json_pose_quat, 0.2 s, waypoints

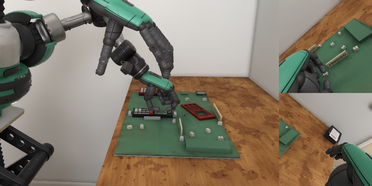R 496 -249 256, 0 0 -100, 100 0 0, 96, tips 15 -12 123, 21 106 124, 4 106 125, -13 107 122, -28 104 102. L 561 63 48, 10 0 -100, -99 1 -10, 7, tips 18 -31 106, 18 -63 108, 7 -44 74, -10 -41 66, -21 -39 59. Base. Camera 540 -726 365, -6 95 -31, 100 7 0
{"right": {"position": [0.496, -0.249, 0.256], "rotation": [0.000, -0.707, -0.707, 0.000], "gripper": 0.096, "thumb": [0.015, -0.012, 0.123], "index": [0.021, 0.106, 0.124], "middle": [0.004, 0.106, 0.125], "ring": [-0.013, 0.107, 0.122], "little": [-0.028, 0.104, 0.102]}, "left": {"position": [0.561, 0.063, 0.048], "rotation": [0.037, -0.704, 0.709, -0.034], "gripper": 0.007, "thumb": [0.018, -0.031, 0.106], "index": [0.018, -0.063, 0.108], "middle": [0.007, -0.044, 0.074], "ring": [-0.010, -0.041, 0.066], "little": [-0.021, -0.039, 0.059]}, "base": [0.000, 0.000, 0.000]}

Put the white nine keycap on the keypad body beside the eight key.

{"right": {"position": [0.496, -0.249, 0.255]}, "left": {"position": [0.583, 0.023, 0.045], "rotation": [0.021, -0.696, 0.718, -0.018], "ring": [-0.010, -0.041, 0.065], "little": [-0.021, -0.039, 0.060]}}
